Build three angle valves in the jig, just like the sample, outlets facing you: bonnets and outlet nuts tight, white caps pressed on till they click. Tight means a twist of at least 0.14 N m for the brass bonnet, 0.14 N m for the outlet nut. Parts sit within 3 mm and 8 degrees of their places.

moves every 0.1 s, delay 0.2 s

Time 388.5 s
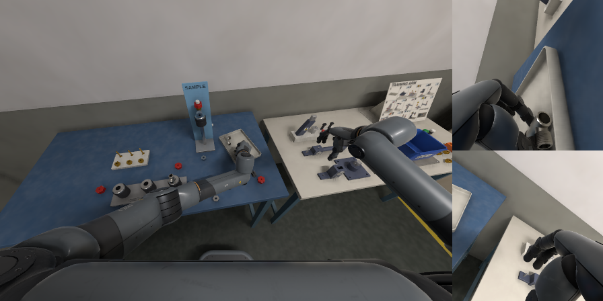C551 R600617347501600500501500600069t517504624i527590624m506589624r487540566e618582235 L515667382458579545444517419004t516468623i525440625m506456567r487459560e453606287 E500552

hold
L500500500t502493498m500500499r500500499
hold
Lt501496499i500503499
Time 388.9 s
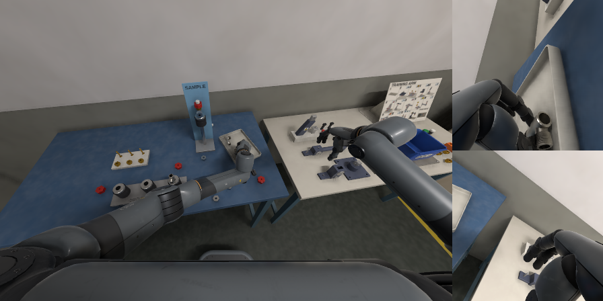C551 R600617347501600500501500600069t517504624i527590624m506589624r487540566e618582235 L515667383459579545444517419004t516468623i525440625m506456566r487458559e455605288 E500552

L500499500t500499500i500499500m500500501r500500501
Lt500501500r500500501
Lt500502500i500498500
L500495500t500503500i500498500
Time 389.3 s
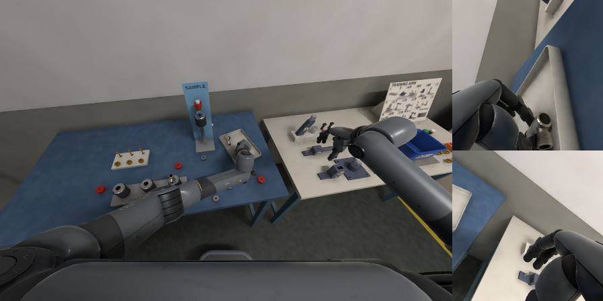C551 R600617347501600500501500600069t517504624i527590624m506589624r487540566e618582235 L515667383459579545444517419005t516469623i525439625m506456566r487458558e455605288 E500552

L500486500t500503500i500497500
L497477498499502501500t501508500i501491500m500500503r500501503e484500504
L492468494497505503500t501513500i501487500m500500505r500501505e473500504
L490473493497505504500t501516500i502484500m500500506r500501505
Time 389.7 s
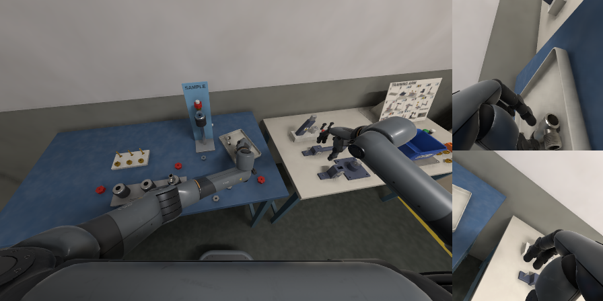C551 R600617347501600500501500600069t517504624i527590624m506589624r487540566e618582235 L515663383459579545443517419009t516472623i525437625m506456566r487458559e453605288 E500552

L493490495498504503500m500500505r500501505
L496502498t500506500m500500504
hold
L500501500499500500500i500499500
